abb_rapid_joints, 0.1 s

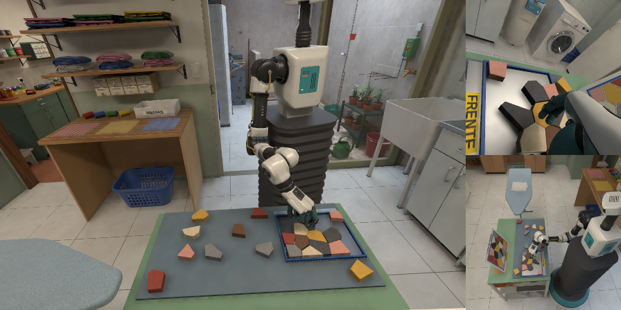R joints 3 8 110 30 -82 -33, 431 -200 76, 0 0 -100, 78 63 0, 54, tips 15 12 124, 24 81 125, 6 81 125, -10 41 65, -22 39 59. Torso joints 454. Base. Camera 922 -536 674, -85 18 -49, 24 97 -6
MoveAbsJ [3.1,8.4,110.1,30.1,-82.2,-32.9], vmax, fine, tool0;
g_MoveTo 53.6;
Set_thumb [14.8,12.2,124.5];
Set_index [23.6,80.8,125.1];
Set_middle [6.1,80.9,125.0];
Set_ring [-9.8,40.9,65.1];
Set_little [-21.5,39.1,59.4];
Set_torso [454.3];
Set_base [0.0,0.0,0.0];

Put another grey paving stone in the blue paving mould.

MoveAbsJ [-0.2,18.1,110.2,31.2,-74.0,-18.9], vmax, fine, tool0;
g_MoveTo 53.9;
Set_thumb [14.9,11.9,124.4];
Set_middle [6.1,80.9,124.9];
Set_ring [-9.8,40.0,65.8];
Set_little [-21.3,39.1,59.5];
Set_base [0.2,0.1,0.0];
